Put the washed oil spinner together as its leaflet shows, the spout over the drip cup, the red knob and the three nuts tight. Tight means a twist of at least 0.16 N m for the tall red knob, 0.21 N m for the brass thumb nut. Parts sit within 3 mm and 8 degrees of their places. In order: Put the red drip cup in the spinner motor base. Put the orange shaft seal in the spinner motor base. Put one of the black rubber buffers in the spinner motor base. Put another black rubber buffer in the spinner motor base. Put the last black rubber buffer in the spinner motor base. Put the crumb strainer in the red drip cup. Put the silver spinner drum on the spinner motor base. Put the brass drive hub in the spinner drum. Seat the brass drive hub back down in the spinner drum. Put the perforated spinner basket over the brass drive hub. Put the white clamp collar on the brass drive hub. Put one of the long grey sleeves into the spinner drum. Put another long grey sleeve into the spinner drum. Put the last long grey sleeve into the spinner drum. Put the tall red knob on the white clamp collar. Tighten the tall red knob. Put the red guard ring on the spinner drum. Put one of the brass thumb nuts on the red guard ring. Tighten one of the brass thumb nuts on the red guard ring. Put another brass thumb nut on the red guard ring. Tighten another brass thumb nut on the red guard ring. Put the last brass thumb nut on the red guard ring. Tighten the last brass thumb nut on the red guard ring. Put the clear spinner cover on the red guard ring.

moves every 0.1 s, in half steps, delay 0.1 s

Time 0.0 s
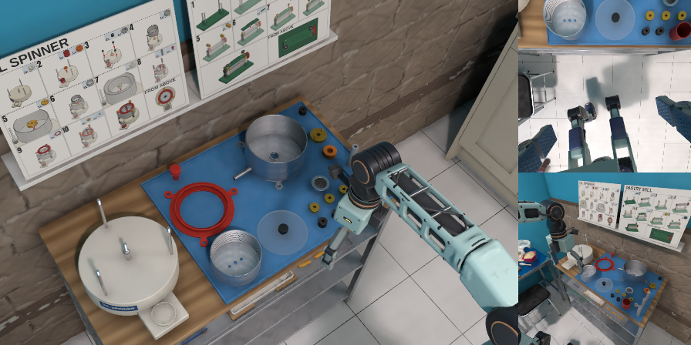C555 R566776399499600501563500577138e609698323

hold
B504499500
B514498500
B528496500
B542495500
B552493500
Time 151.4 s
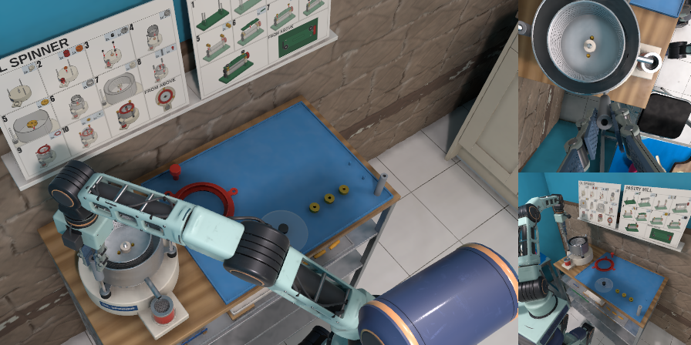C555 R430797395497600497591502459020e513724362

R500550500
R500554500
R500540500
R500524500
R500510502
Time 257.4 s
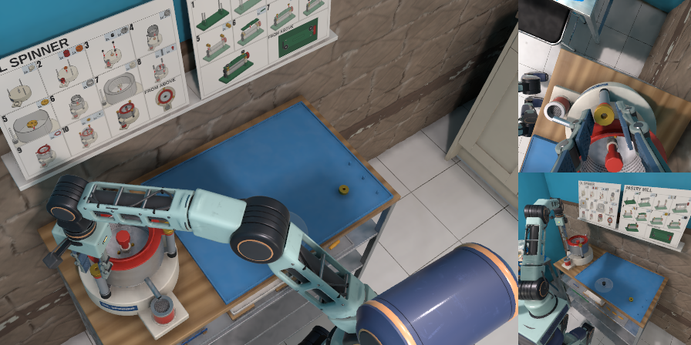C555 R430801394499600500402499519036e516724374

R500500502500398500500
R502500500500402500500
R500500500500416500500
R500502500500436500464
R500500502500464500500
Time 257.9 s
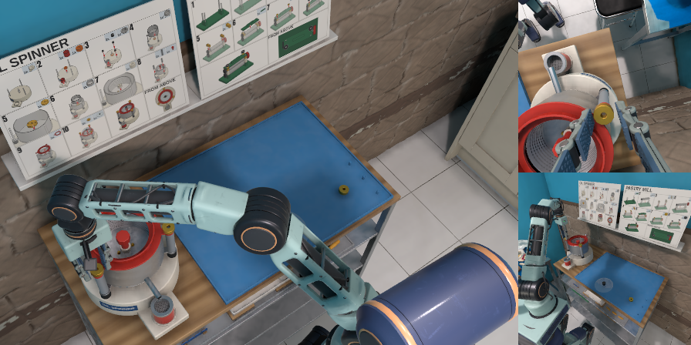C555 R430801394499600500423499436036e517725379

R500500500500488500500
hold
hold
hold
R498500498500504500500
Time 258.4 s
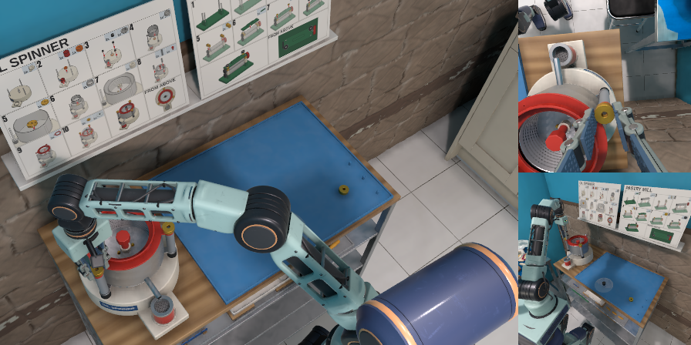C555 R430801394499600500430499429027e517725380

R500500498500528500500
R500500498500554500500
R500500498500580500500
R500500498500600500500
R500500498500608500500e495496474
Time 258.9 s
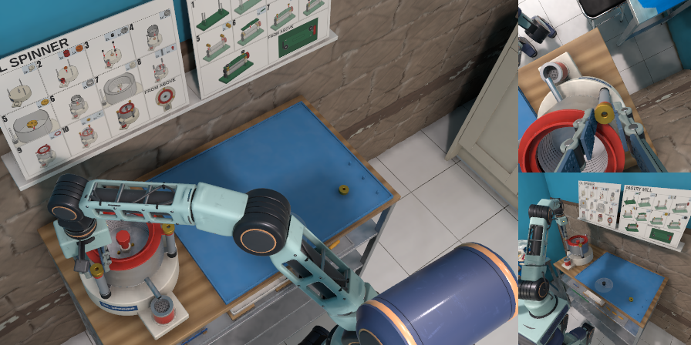C555 R430801394499600500405499468027e516724378

R500500498500608500500
R500500498500606500500
R500500498500608500500
R500500498500610500500
R500500498500608500500
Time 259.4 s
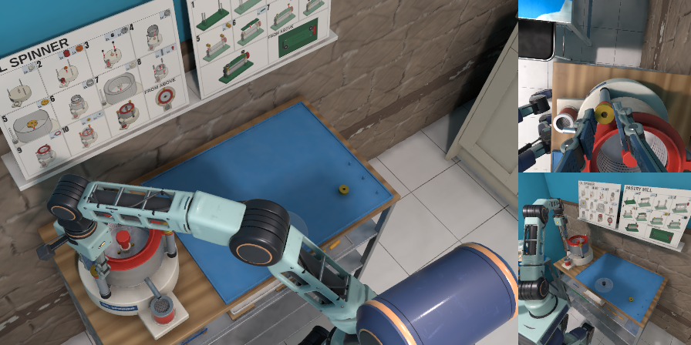C555 R430801394499600500423499564027e515724372

R500500498500608500500
R500500498500610500500
R500500498500610500500
R500500498500608500500
R500500498500610500500
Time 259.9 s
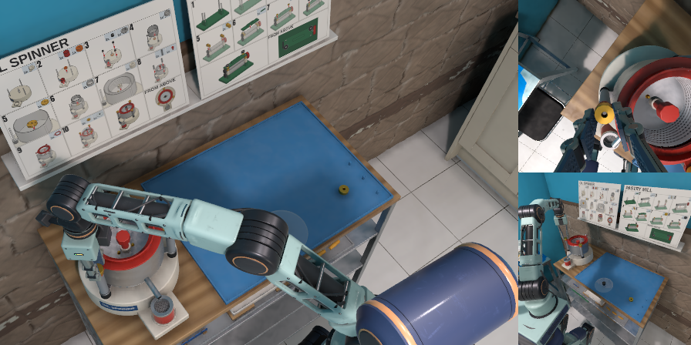C555 R430801394499600500513500599027e514724368

R500500498500610500500
R500500498500608500500
R500500500500608500500
R500500500500606500500
R500500500500610500500e489508478
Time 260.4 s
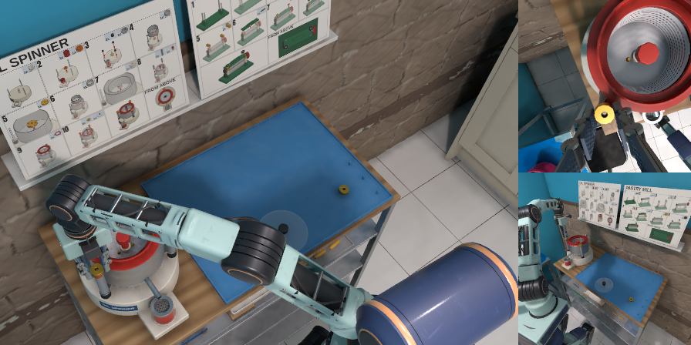C555 R430801394499600500592501540027e513724363

R500500500500608500500
R500500500500608500500
R500500500500610500500
R500500500500604500500
R500500500500588500500
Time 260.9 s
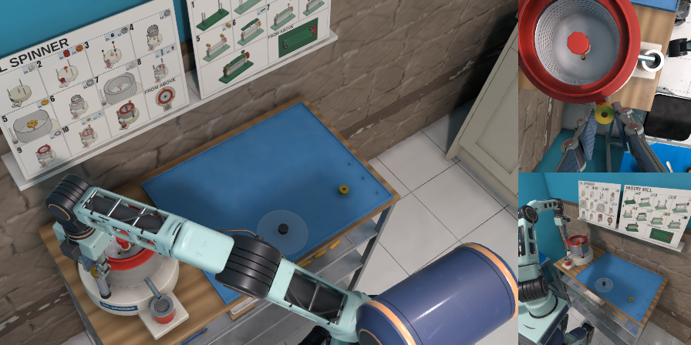C555 R430801394499600500583501444027e511726358

R500500500500572500510
R500500500500540500509
R500500500500512500500
hold
hold
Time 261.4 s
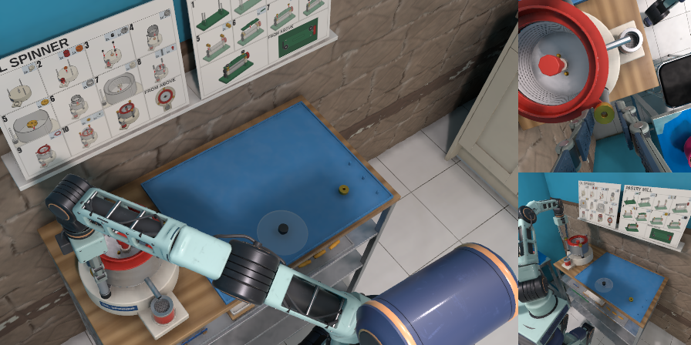C555 R430801394499600500553500415036e510727356

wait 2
R500500500500474500500
R500500500500446500500
R500498500500422500500
R500500500500406500500
R500500500500398500500
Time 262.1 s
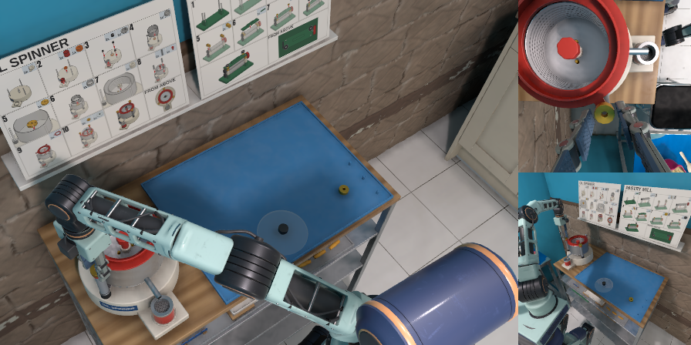C555 R430801394499600500584501446036e510726358

R502500500500398500500
R502500500500398500500e504496512
R500500500500396500500
R498500500500398500500
R500498500500396500500
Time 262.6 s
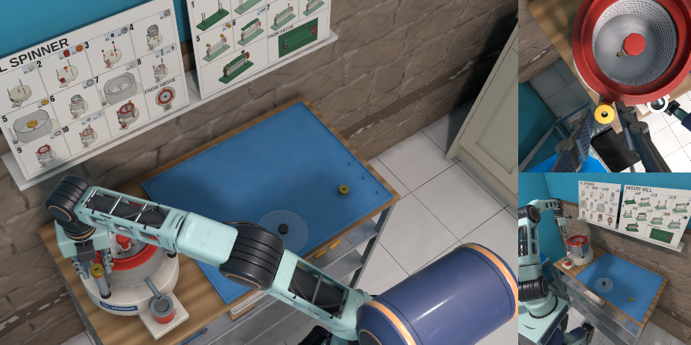C555 R430802394499600500592501539036e512725362

R502500500500398500500
R502500500500398500500
R500500502500398500500
R500500500500398500500
R500500500500398500500
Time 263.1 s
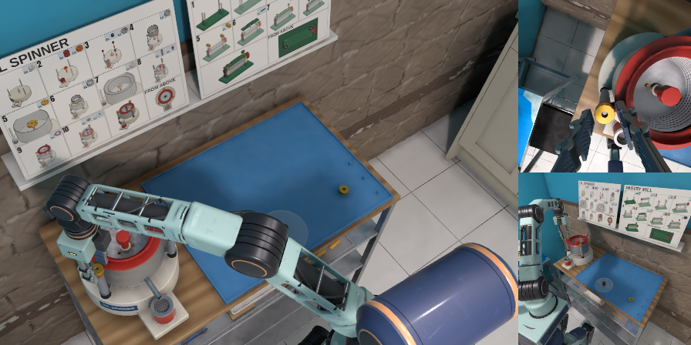C555 R430801394499600500521500598036e514724367

R500500500500396500500
R498500500500396500500
R498500500500398500500
R500500500500396500500e502500510
R500500500500396500500
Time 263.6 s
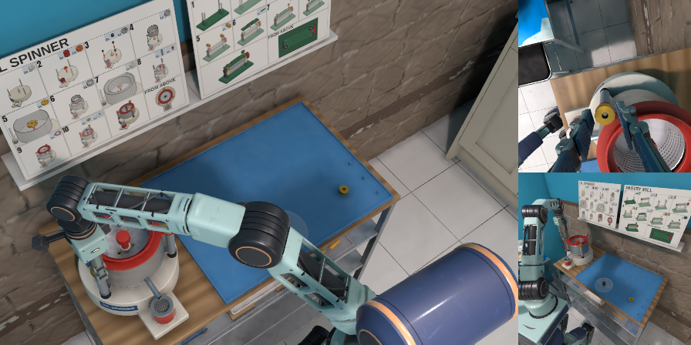C555 R430801394499600500431499573036e515724372

R500500498500398500500
R500500502500398500500
R500500502500396500500
R500500500500400500500
R500500498500416500500
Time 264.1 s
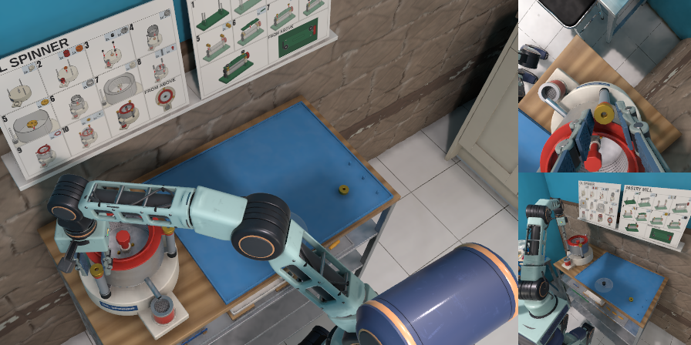C555 R430801394499600500401499485036e516724376

R500500500500434500464
R498500500500462500500
hold
hold
R498500498500506502500
